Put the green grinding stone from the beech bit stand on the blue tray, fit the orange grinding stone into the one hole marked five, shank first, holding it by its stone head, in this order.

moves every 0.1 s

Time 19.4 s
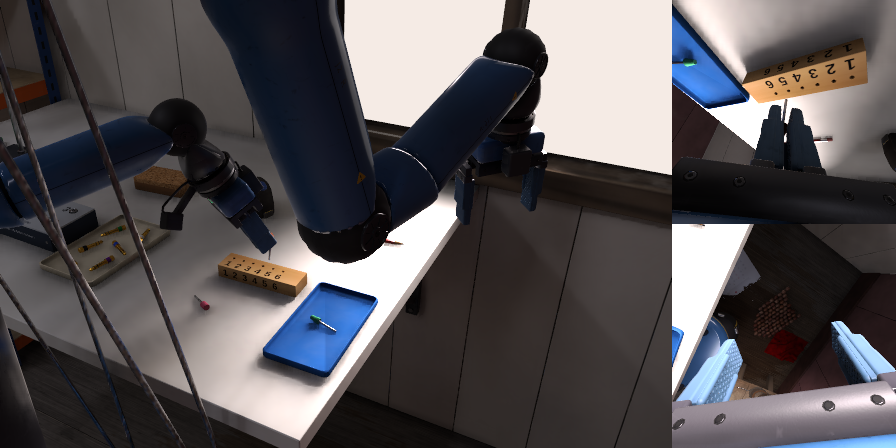C530 R558607449506599511596492527094e502576390 L473624451543588520450505587008e377580403

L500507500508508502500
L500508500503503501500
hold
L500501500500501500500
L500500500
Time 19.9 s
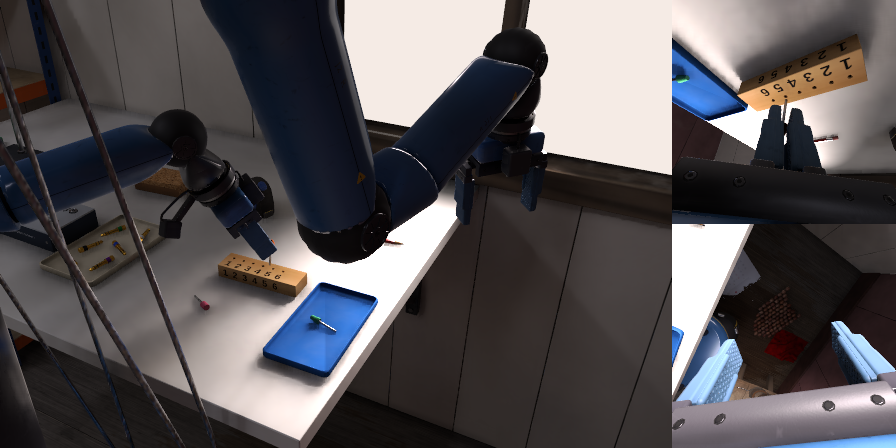C530 R558607449506599511596492527094e502576390 L473626451543588522455500589008e377580403

hold
L500500500
L500501500501499497500
L501503500502499494500
L501504500503500493500
L501503501503500493500
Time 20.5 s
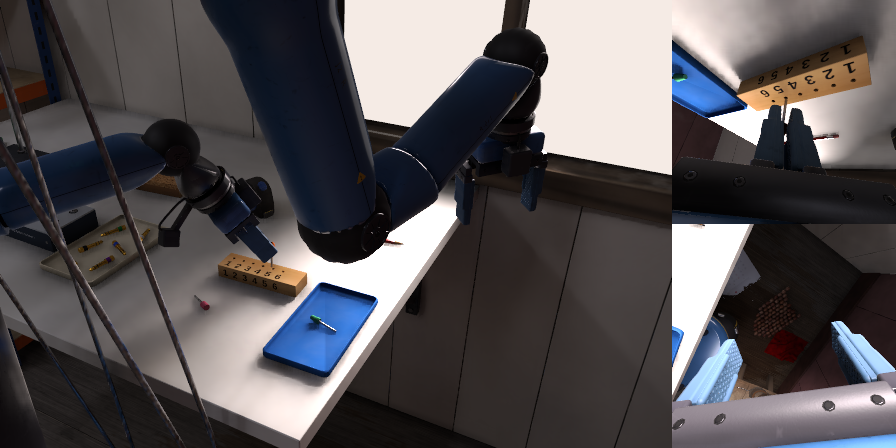C530 R558607449506599511596492527094e502576390 L474627451549584524455501589008e373580401

L500501500
hold
hold
hold
L500500500500501499500
L500501500
